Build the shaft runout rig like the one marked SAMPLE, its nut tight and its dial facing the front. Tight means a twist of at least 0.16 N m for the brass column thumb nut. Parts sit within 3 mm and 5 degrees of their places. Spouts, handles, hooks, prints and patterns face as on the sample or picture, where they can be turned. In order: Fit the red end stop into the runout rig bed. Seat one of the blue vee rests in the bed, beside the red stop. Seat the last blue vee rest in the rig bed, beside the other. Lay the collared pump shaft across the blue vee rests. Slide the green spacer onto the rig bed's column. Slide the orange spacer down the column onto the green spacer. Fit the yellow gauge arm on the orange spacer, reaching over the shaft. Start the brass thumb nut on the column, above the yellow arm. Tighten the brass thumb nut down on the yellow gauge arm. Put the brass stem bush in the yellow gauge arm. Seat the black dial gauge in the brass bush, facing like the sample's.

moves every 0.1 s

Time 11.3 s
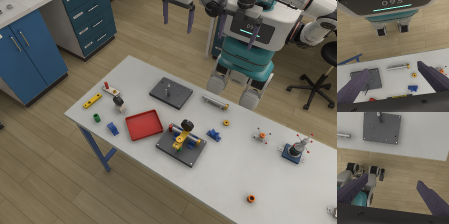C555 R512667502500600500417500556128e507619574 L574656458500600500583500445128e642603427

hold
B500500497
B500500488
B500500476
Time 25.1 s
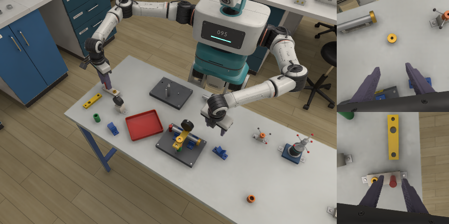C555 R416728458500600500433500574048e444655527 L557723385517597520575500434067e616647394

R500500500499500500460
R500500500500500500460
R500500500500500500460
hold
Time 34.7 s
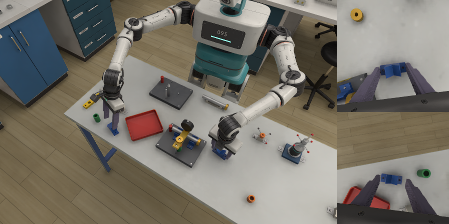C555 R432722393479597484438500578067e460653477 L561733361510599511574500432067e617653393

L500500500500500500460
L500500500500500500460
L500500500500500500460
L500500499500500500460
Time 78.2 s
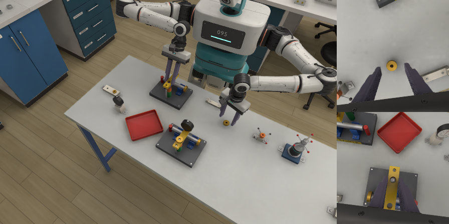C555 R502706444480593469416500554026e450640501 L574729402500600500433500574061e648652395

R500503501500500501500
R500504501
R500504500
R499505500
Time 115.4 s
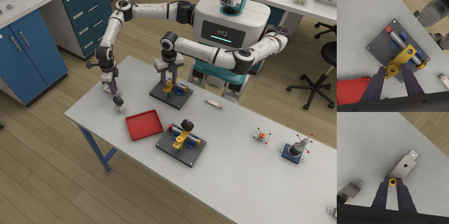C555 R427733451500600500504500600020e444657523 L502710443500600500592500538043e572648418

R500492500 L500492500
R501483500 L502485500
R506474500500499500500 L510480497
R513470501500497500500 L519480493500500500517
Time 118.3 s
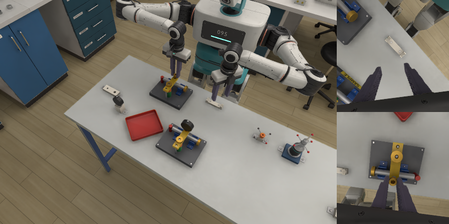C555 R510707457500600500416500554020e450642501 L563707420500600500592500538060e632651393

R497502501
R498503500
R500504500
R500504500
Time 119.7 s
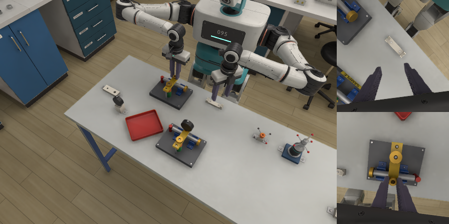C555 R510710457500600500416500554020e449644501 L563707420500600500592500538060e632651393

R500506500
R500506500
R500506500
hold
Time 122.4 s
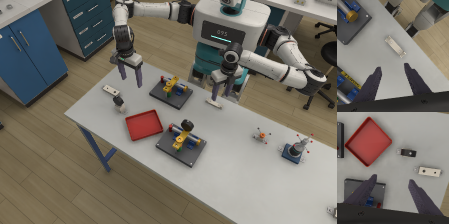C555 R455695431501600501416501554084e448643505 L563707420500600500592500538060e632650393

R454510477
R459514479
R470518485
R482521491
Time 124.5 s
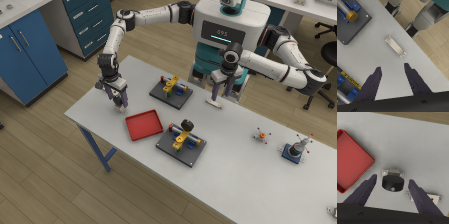C555 R438720422500600500416500554084e449654497 L563707420500600500592500538060e632651393

R500500500500500500460
R500500500500500500460
R500500500500500500460
R500500500500500500490
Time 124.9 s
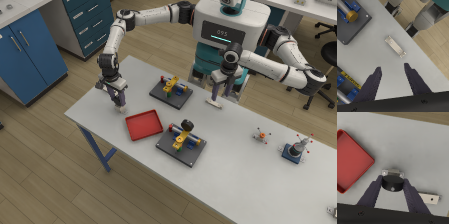C555 R438720422499600500416499554053e449654497 L563707420500600500592500538060e632651393

R500500500500500500490
R500500500500500500490
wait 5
R500492500
R500482500
R500467500e503482499
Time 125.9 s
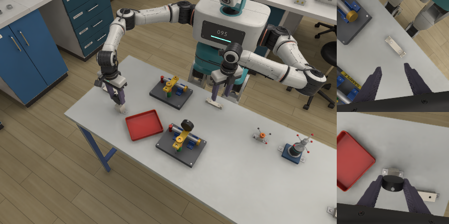C555 R438715422499600500416499554053e449652497 L563707420500600500592500538060e632651393

R502457501e504478499
R511457505e502482504
R523465511
R534473517
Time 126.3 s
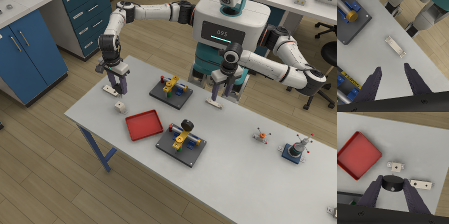C555 R445698426499600500416499554053e450645499 L563707420500600500592500538060e632651393

R543478520
R548482522
R549485523
R550487524
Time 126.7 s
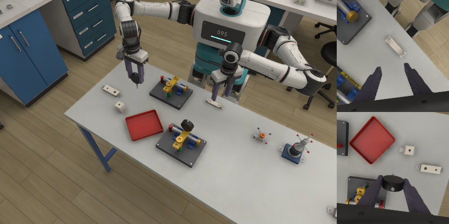C555 R466690435498600500416499554053e448642506 L563707420500600500592500538060e632651393

R551488524
R551489523e501491504
R551491524e503489500
R551493524e504489497
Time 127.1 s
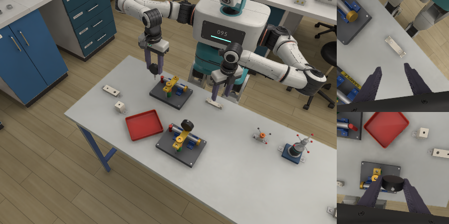C555 R487686446498600500416499554053e449638507 L563707420500600500592500538060e632650393

R551495523e505489494
R549499521e506489491
R544503520e506490490
R532511515
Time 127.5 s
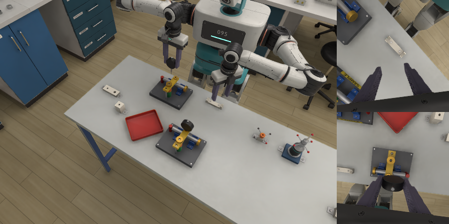C555 R505686454498600500416499554053e452633504 L563707420500600500592500538060e632650393

R520517509
R510516503
R503511500
R501506500
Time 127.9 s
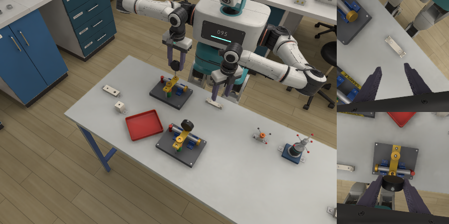C555 R510692456499600500416499554053e452634502 L563707420500600500592500538060e632650393

hold
hold
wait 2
R500500499499500499500
R500502499
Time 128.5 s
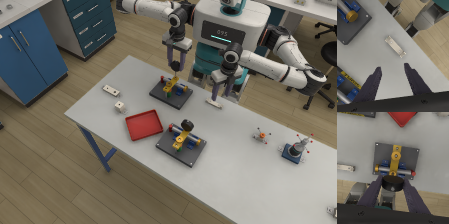C555 R510693456500600499416501554053e451635502 L563707420500600500592500538060e632650393

R500504500
R500505500
R500505500
R500504500
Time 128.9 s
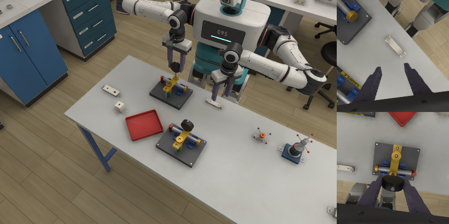C555 R511695456500600499416501554053e451636502 L563707420500600500592500538060e632650393

R500505500
R500506499
R500507499
R500507500
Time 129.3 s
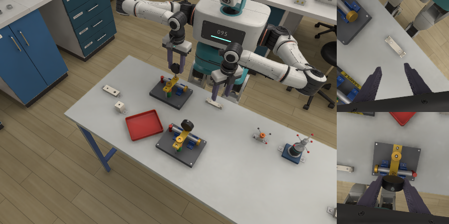C555 R511697456500600500416500554053e451637502 L563707420500600500592500538060e632650393

R500507500
R500506500
R500506500
R500507500
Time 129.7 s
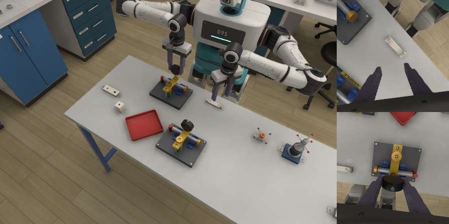C555 R511699456500600499416501554053e450638502 L563707420500600500592500538060e632650393

R500507499
R500506499
R500506500
R500506500
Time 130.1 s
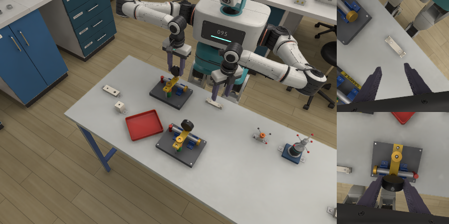C555 R511701456500600500416500554053e450639501 L563707420500600500592500538060e632650393

R500506500
R500507500e501499500
R500507500
R500506500
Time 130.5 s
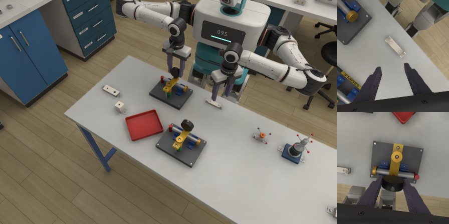C555 R511704456500600499416501554053e450639502 L563707420500600500592500538060e632651393

R500506500
R500506500
R500507500
R500508500
hold
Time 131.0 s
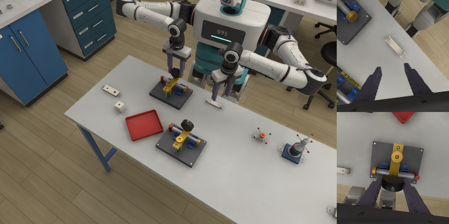C555 R511704456500600499416500554053e450640502 L563707420500600500592500538060e632650393

hold
R500504500
R499501500
R499500500
hold
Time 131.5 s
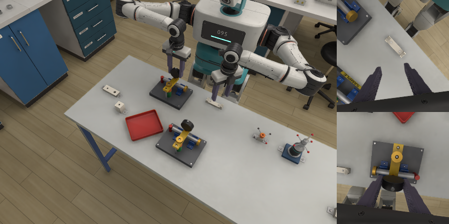C555 R510704456501600499416501554053e450640502 L563707420500600500592500538060e632651393

R499500500
hold
hold
hold
R500500500500500500513
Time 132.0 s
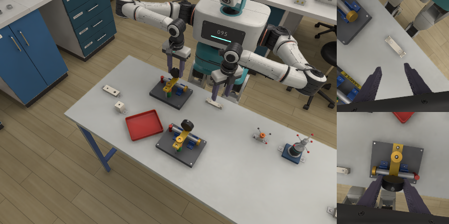C555 R510704456501600499416501554053e450640502 L563706420500600500592500538060e632650393

hold
hold
hold
hold
hold
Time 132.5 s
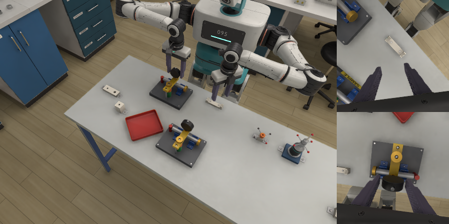C555 R510704456501600499416501554066e450640502 L563707420500600500592500538060e632650393

hold
hold
R500494500
R500486500
R500473500
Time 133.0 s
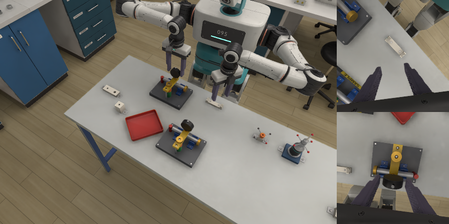C555 R510700456501600499416501554066e450639502 L563707420500600500592500538060e632650393

R499464501
R493462504e503484510
R485466508
R476472512
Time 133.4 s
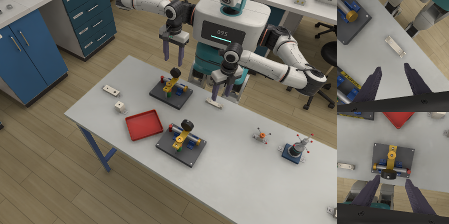C555 R506684459501600499416501554066e451633507 L563707420500600500592500538060e632651393

R471478515501500501500
R476485512
R485491507
R493496503
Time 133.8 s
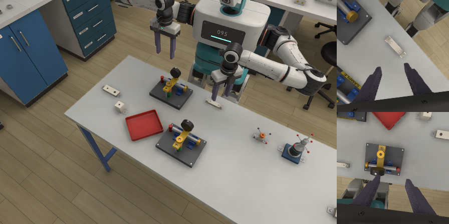C555 R497678463500600500416500554066e448635515 L563707420500600500592500538060e632651393

hold
hold
hold
hold
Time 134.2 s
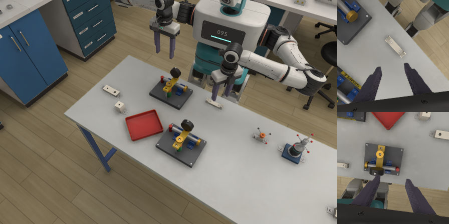C555 R497678463500600500416500554066e448635516 L563707420500600500592500538060e632651393

hold
hold
hold
hold
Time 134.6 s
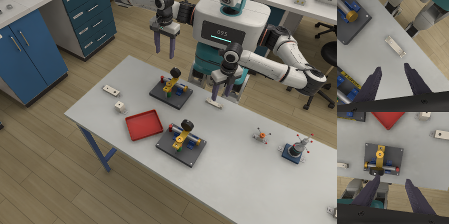C555 R497678463500600500416500554066e448635515 L563707420500600500592500538060e632651393

hold
hold
hold
hold
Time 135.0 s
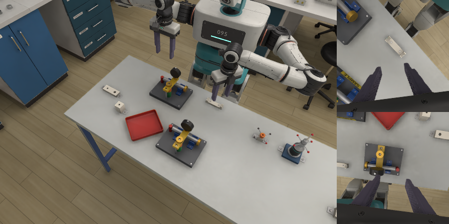C555 R497678463500600500416500554066e448635515 L563707420500600500592500538060e632651393

done
